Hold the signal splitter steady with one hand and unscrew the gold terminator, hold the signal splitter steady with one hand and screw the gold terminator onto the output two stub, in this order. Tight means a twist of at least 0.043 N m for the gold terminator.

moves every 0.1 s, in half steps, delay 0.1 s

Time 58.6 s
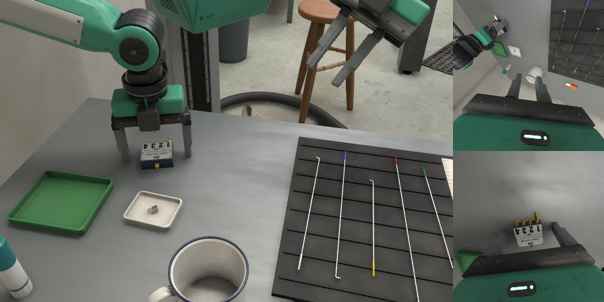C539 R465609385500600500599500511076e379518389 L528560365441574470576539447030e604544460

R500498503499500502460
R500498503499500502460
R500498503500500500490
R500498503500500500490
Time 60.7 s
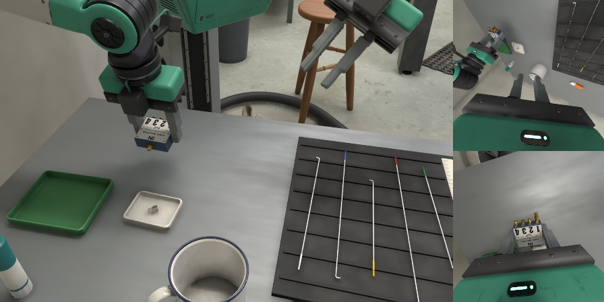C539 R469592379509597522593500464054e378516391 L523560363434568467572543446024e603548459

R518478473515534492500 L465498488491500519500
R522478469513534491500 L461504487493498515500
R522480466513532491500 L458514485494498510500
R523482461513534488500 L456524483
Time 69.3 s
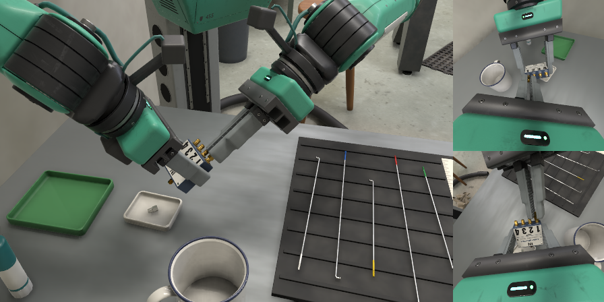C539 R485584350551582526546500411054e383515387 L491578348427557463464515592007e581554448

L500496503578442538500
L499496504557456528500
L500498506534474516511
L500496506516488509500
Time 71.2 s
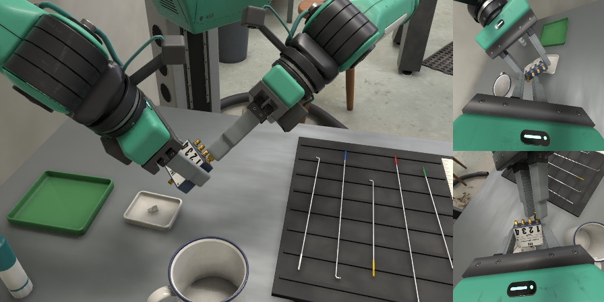C539 R485584350551582526545500411054e383515387 L492578348426557463519570569018e580557448

L502496504418562458500
L502496504418562461500
L500498503419562462500
L500498503419562459500
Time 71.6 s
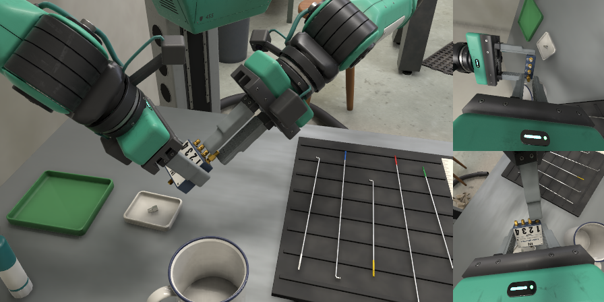C539 R485584350551582526545500411054e383515387 L492578348426557463561579501018e579560448

L500498503419562459500
L499496504416564459500
L502496504418562461500
L502498504419562459500
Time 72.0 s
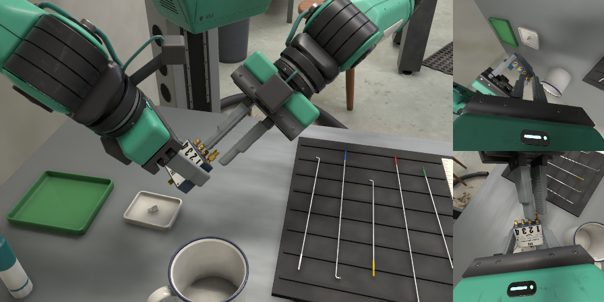C539 R485584350551582526545500411054e383515387 L492578348427557463563538432018e578561448

L502498504419562459500
L499498504421562460500
L500498503418562461500
L500496503418564461500
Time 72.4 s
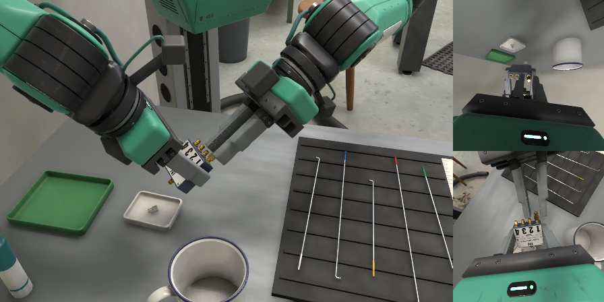C539 R485584350551582526545500411054e383515387 L492578348427557463532480407018e578562448

L502496504419562459500
L500498503419562459500
L500498503418562461500
L500498503416564459500
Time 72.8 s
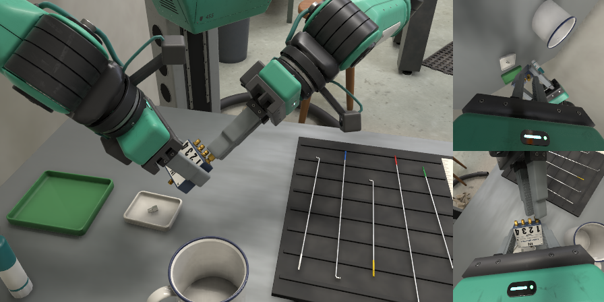C539 R485584350551582526545500411054e383515387 L492578348427557463471424442018e577564448

L503498503419562459500
L503496503419562459500
L502496504424558463500
L499498504452538477500
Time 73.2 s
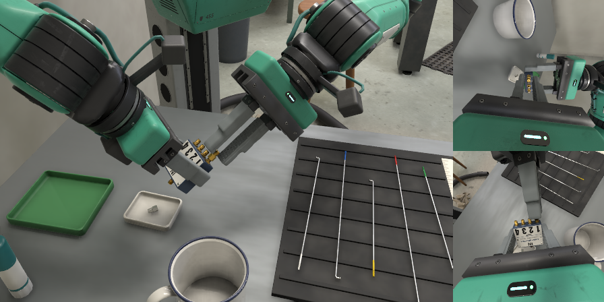C539 R485584350551582526545500411054e383515387 L492578348427557463435425512018e577564448

hold
hold
hold
L502496504500500500482
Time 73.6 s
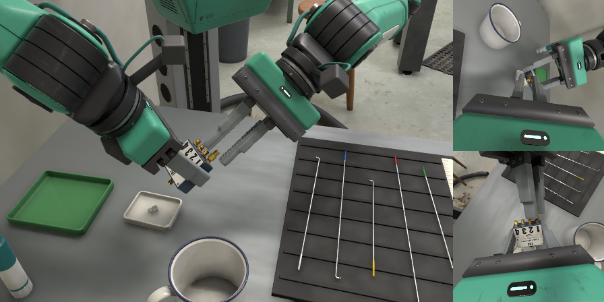C539 R485584350551582526545500411054e383515387 L492578348426557463433432530018e577565448

hold
hold
L500498503
L500498503518486507500
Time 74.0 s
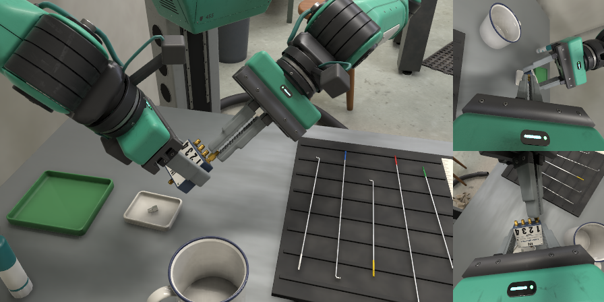C539 R485584350551582526545500411054e383515387 L492578348426557463433432530005e577564448

L500498503548462523500
L500498503571444535500
L500498503578438538500e493504499
L500498503579438540500
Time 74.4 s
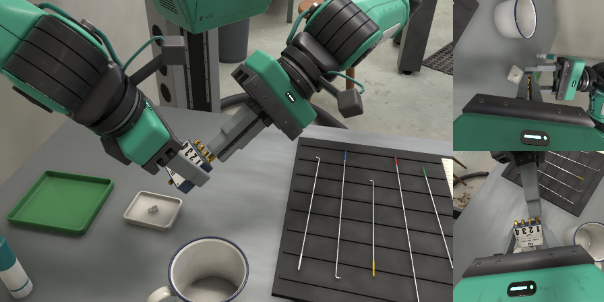C539 R485584350551582526545500411054e383515387 L492578348427557463449418473005e577564448

L500498503581438541500
L500498503579440540500
L500498503579440540500
L500498503579438540500
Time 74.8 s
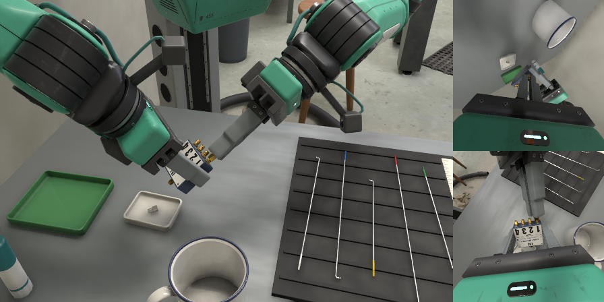C539 R485584350551582526545500411054e383515387 L492578348427557463498444417005e577564448

L500498503579438540500
L500498503579438540500
L500498503579438540500
L500498503579438540500
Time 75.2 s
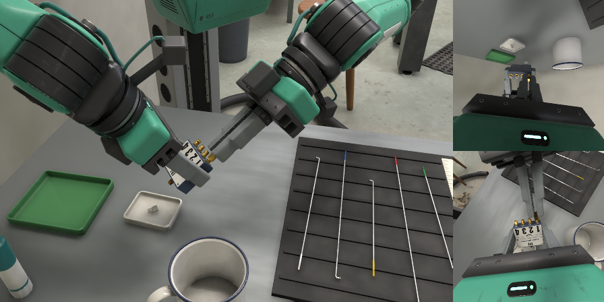C539 R485584350551582526545500411054e383515387 L492578348427557463548505412005e578562448

L500498503579438540500
L500496503579438540500
L499496504578440538500
L499498504578440538500
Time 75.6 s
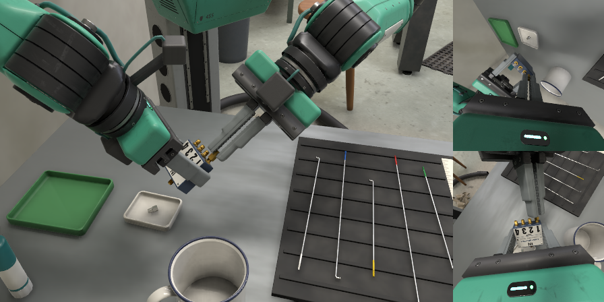C539 R485584350551582526545500411054e383515387 L492578348427557463568562461005e579560448

L500498503579438540500
L500498503579438540500
L500498503579438540500
L499498504579438540500
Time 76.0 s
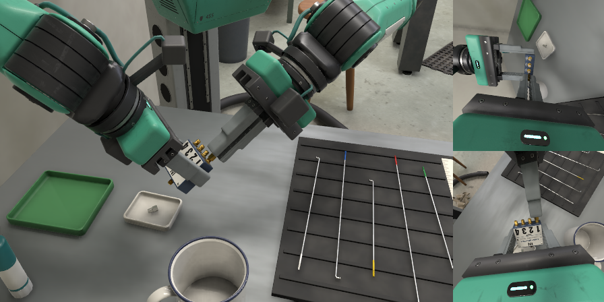C539 R485584350551582526545500411054e383515387 L492578348427557463546582535005e580558448

L499496504578440538500
L500496503578440538500
L500496503579438540500
L500498503578438541500
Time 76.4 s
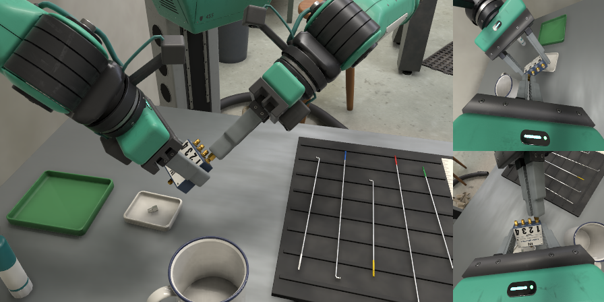C539 R485584350551582526545500411054e383515387 L492578348427557463503557582005e580556448

L500498503578438541500
L500498503579440540500e494492495
L500496503579440540500
L500496503566448534500
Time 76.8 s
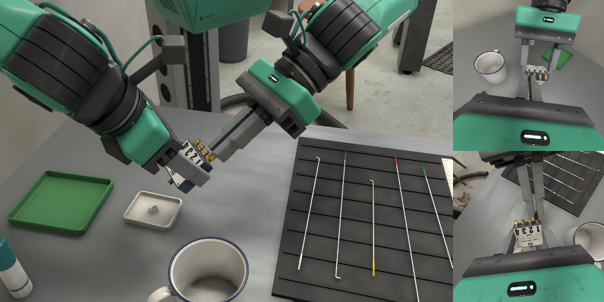C539 R485584350551582526545500411054e383515387 L492578348427557463449489585005e581553448

L500496503544464522500
L500498503524482512513
L500498503509492505500
hold
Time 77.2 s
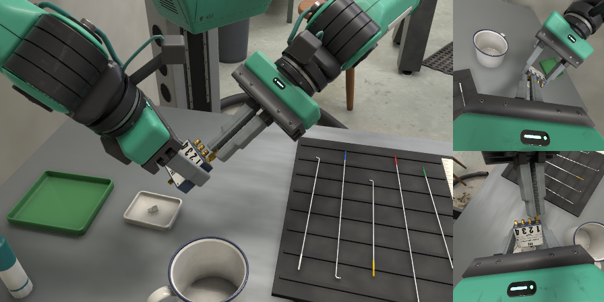C539 R485584350551582526545500411054e383515387 L492578348427557463437465570018e582551448

hold
hold
hold
L500498503466526484500
L500498503434552466500
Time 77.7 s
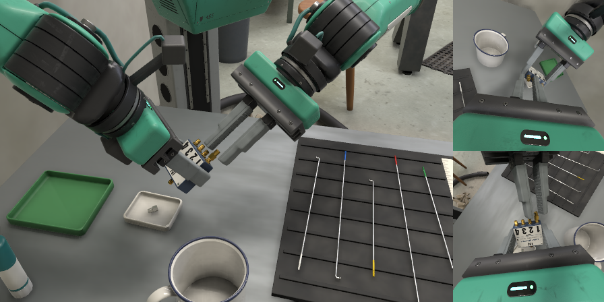C539 R485584350551582526545500411054e383515387 L492578348427557462441475577018e582552448

L499498504419562459500
L499498504419562459500
L500496503416564459500
L500496503418562461500
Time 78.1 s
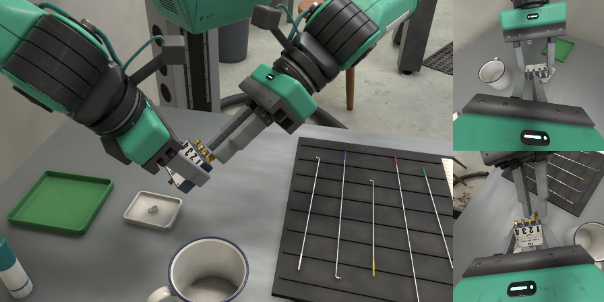C539 R485584350551582526545500411054e383515387 L492578348427557463486540590018e581555448

L502498504419562459500
L502498504419562459500
L500496503418562461500
L500498503419562462500
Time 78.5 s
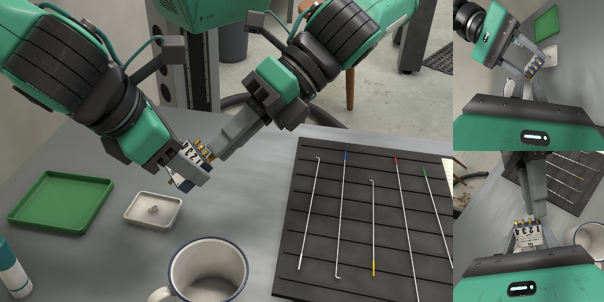C539 R485584350551582526545500411054e383515387 L492577348427557463538580546018e580558448

L500498503419562459500
L500498503416562459500
L499496504416564459500
L502498504418564458500
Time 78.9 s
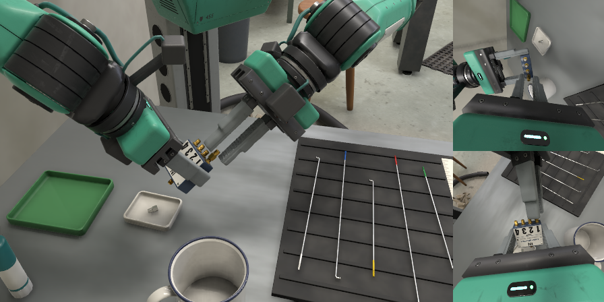C539 R485584350551582526545500411054e383515387 L492578348427557463567569473018e579560448

L500496503418562461500
L500498503418562461500
L500498503419562459500
L499498504418564458500
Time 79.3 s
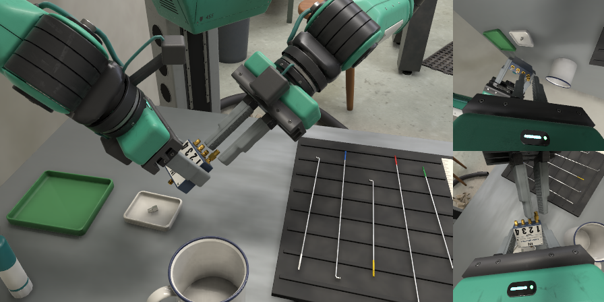C539 R485584350551582526545500411054e383515387 L492578348427557463553514417018e578562448

L499498504418564461500
L500498503418562461500
L502496501418562461500
L502496504418564458500
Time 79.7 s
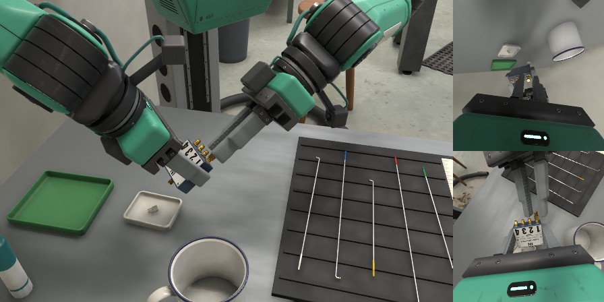C539 R485584350551582526545500411054e383515387 L492578348427557462512457411018e578563448

L500498506418564458500
L500498503421562460500
L500498503419562462500
L500498503418562461500
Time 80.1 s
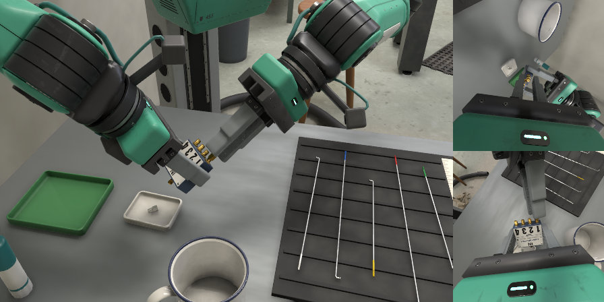C539 R485584350551582526545500411054e383515387 L492577348426557463454418466018e577564448

L502498504416562459500
L502496504423558460500
L500496503453538475500
L500496503481514491500
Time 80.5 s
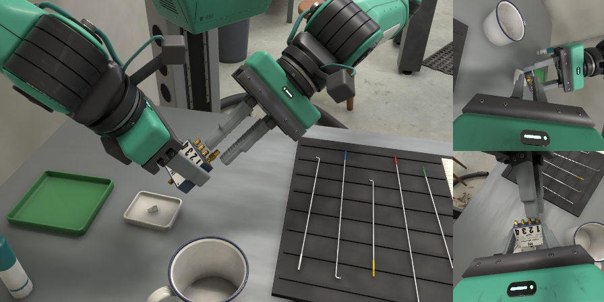C539 R485584350551582526545500411054e383515387 L492577348427557463433432529018e577564448

L500498503
L502498504500500500500
L500498503
hold
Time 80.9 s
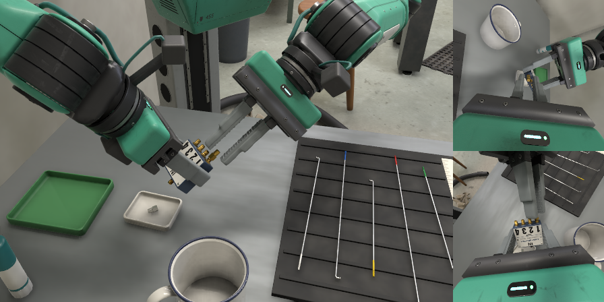C539 R485584350551582526545500411054e383515387 L492577348427557463433433530018e577565448

L500498503500500500482
hold
hold
hold
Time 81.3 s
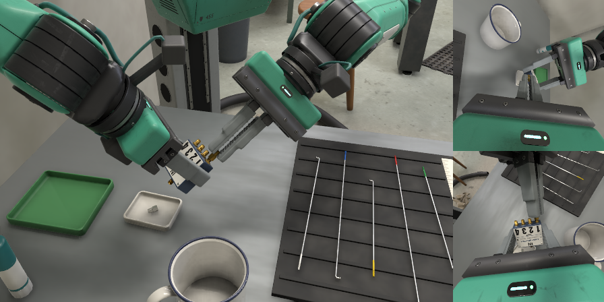C539 R485584350551582526545500411054e383515387 L492578348427557463433433530005e577564448

L499496504506496502500
L499496504534474516500
L500496503562452532500
L502498504575442539500
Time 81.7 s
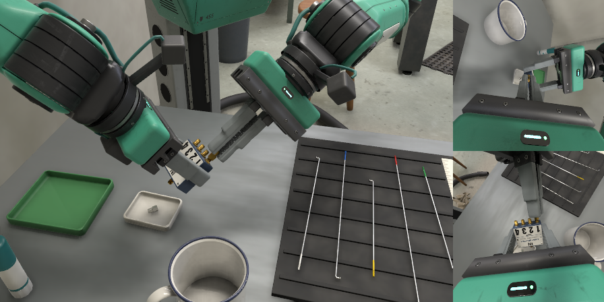C539 R485584350551582526545500411054e383515387 L492577348427557463439421500005e577564448

L502498504578440538500e494504500
L499498504579438540500
L499496504578438541500
L500496503578438541500
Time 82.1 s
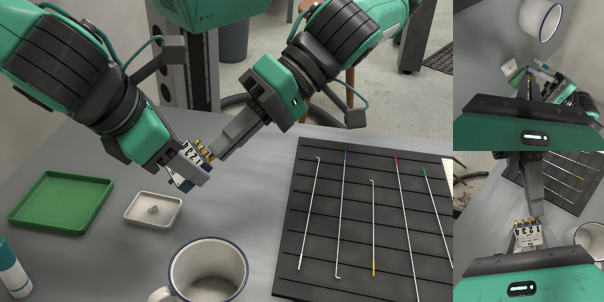C539 R485584350551582526545500411054e383515387 L492578348427557463472425440005e577564448

L500496503579440540500
L500496503579440540500
L499496504578438541500
L499496504578438541500
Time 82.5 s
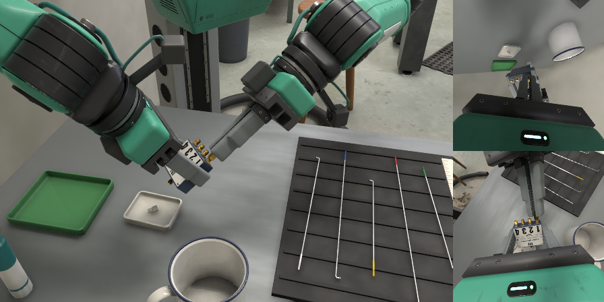C539 R485584350551582526545500411054e383515387 L492578348427557463531480407005e578563448

L500496503579438540500
L500496503579438540500
L500496503579438540500
L500496503578438541500
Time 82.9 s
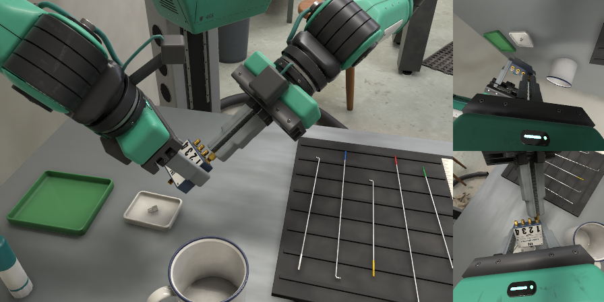C539 R485584350551582526545500411054e383515387 L492578348427557463563537432005e578561448

L500496503577438540500
L500498503579438540500
L500496503579438540500
L500498503578438538500
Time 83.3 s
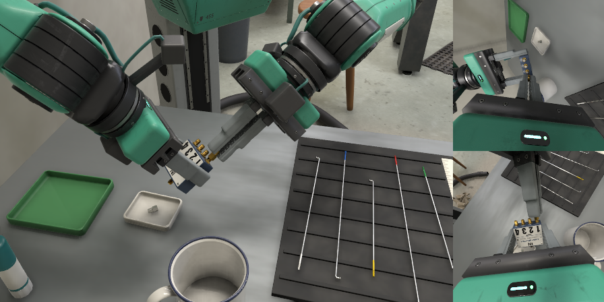C539 R485584350551582526545500411054e383515387 L492578348427557463559580507005e579559448

L500496503579438540500
L502498504578438541500
L502498501578438541500e495498496
L502498501579440540500
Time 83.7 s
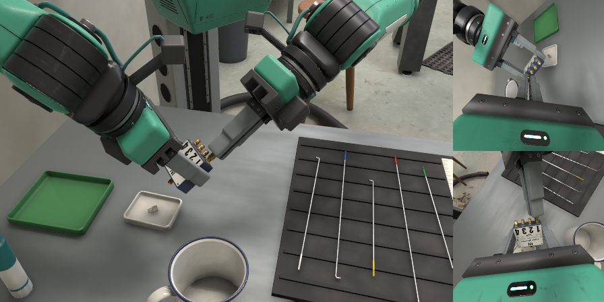C539 R485584350551582526545500411054e383515387 L492578348427557463516568571005e580557448

L500496503579438540500
L500496503579438540500
L502496504579440540500
L502498504579440540500
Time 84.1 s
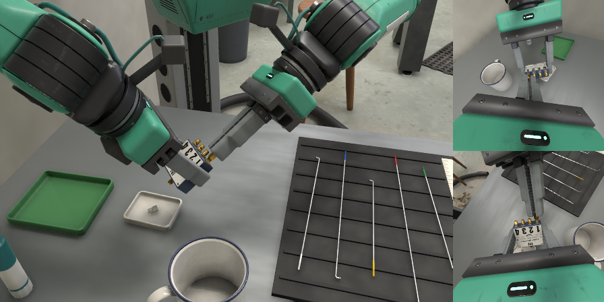C539 R485584350551582526545500411054e383515387 L492577348427557463464513592005e581554448

L500498503574442537500
L500498503556456527500
L500496503535474517513
L500496503515488507500
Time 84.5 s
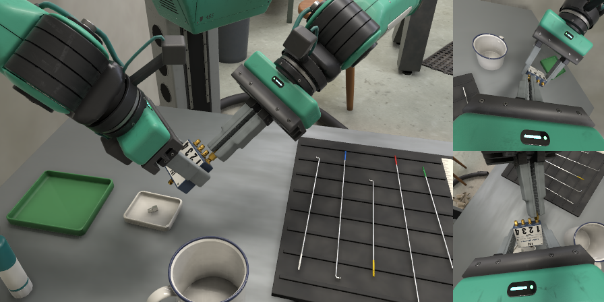C539 R485584350551582526545500411054e383515387 L492577348427557463438467571017e582551448

hold
hold
hold
hold
L500498506466526484500
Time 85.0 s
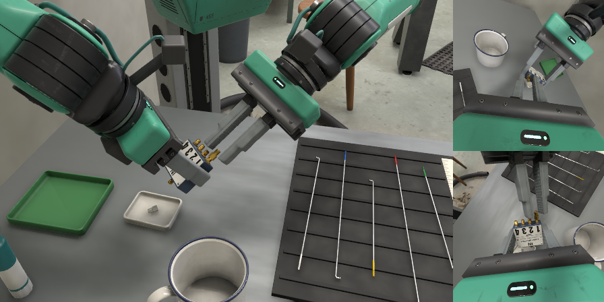C539 R485584350551582526545500411054e383515387 L492577348427557463437465570018e582551448

L500498506432552468500
L500498503418562461500
L500498503419562459500
L500498503419562459500
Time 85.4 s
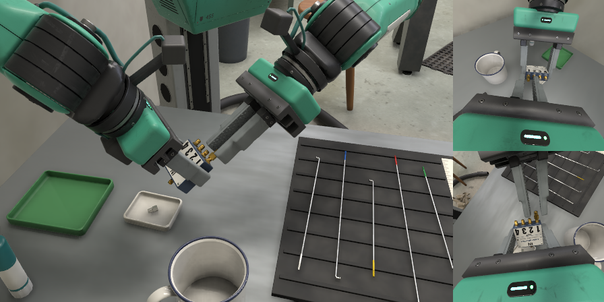C539 R485584350551582526545500411054e383515387 L492577348426556463465516592018e582554448

L500498503418562458500
L500498503419562459500
L500498503418564461500
L500498503418562461500
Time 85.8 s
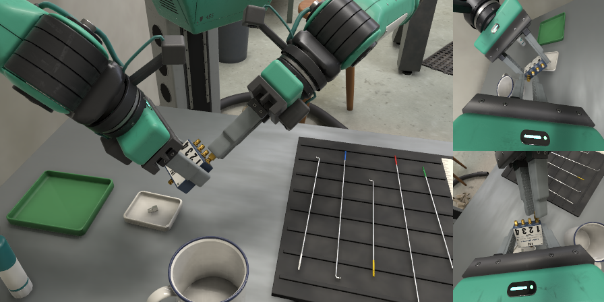C539 R485584350551582526545500411054e383515387 L492577348427557463520570569018e580557448

L502498504418562461500
L502498504418562458500
L500498503419562459500
L499496504419562459500
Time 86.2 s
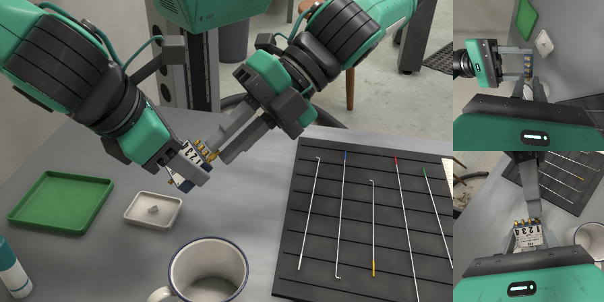C539 R485584350551582526545500411054e383515387 L492577348427557463564576491018e579560448

L500496503418562461500
L500496503418562461500
L500498503418564461500
L500498503419562459500
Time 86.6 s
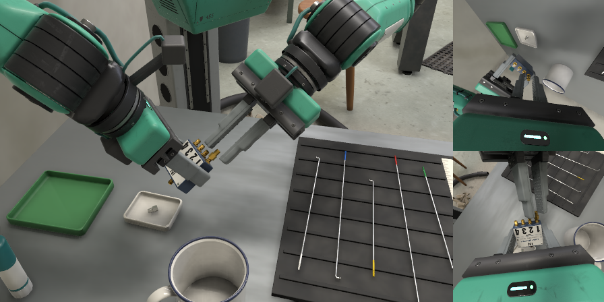C539 R485584350551582526545500411054e383515387 L492577348427557463560529426018e579561448

L500498503419562459500
L499496504419562459500
L500498503421562460500
L500498503419562462500
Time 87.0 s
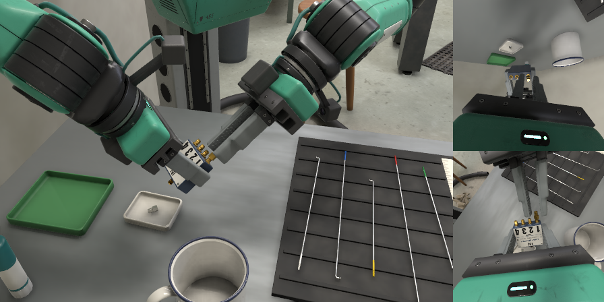C539 R485584350551582526545500411054e383515387 L492577348427557463525472407018e578562448

L502498504418562461500
L502498504419562459500
L500496503419562459500
L500498503419562459500
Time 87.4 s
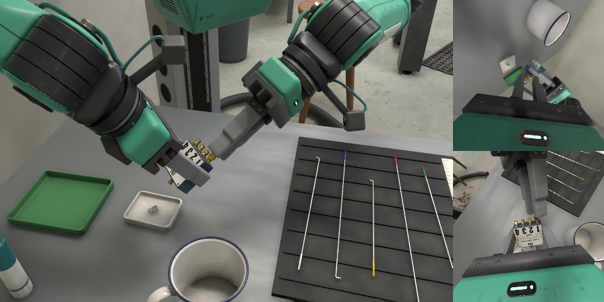C539 R485584350551582526545500411054e383515387 L492577348427557463465421449018e578564448

L500498503419564459500
L500498503419564459500
L499498504422560462500
L502498504452536477500
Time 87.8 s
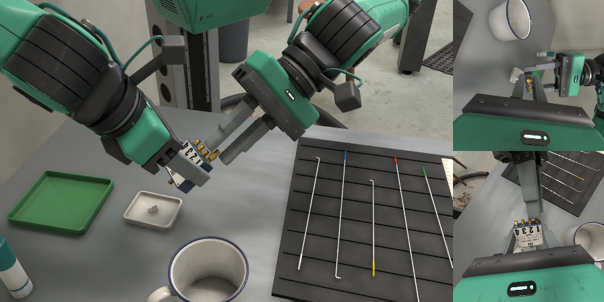C539 R485584350551582526545500411054e383515387 L492578348427557463434428521018e577564448

L502496504482512493500
hold
hold
L500498503500500500482
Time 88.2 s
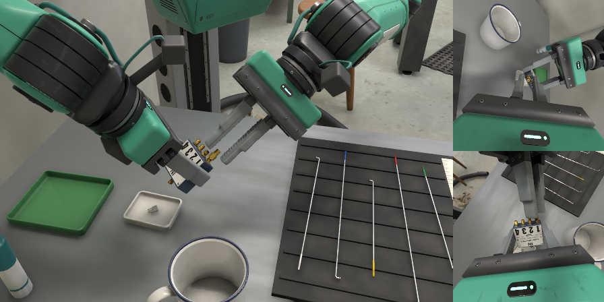C539 R485584350551582526545500411054e383515387 L492577348426557463433432530018e577565448

hold
hold
hold
L500496503506496502500
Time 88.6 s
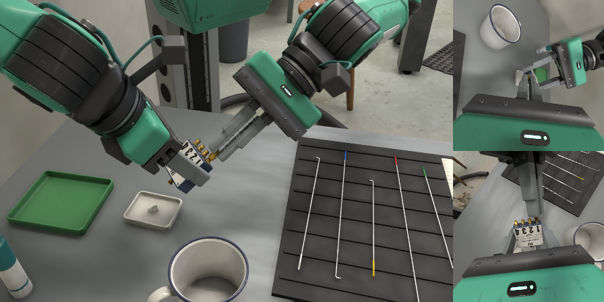C539 R485584350551582526545500411054e383515387 L492577348426557463433433530005e577565448

L500496503534474516500
L500498503563452531500
L502498504575440539500e496504499
L502498504579438540500
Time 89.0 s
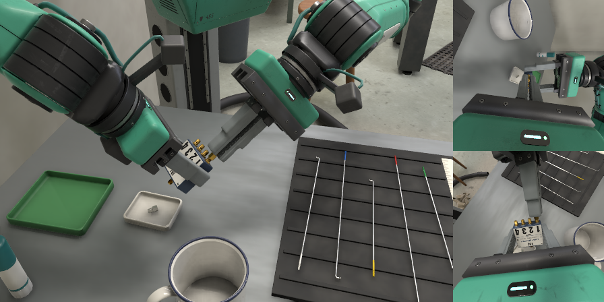C539 R485584350551582526545500411054e383515387 L492577348427557463445418482005e577564448

L500498503581438541500
L500498503579440540500
L500496503579438540500
L500496503579438540500
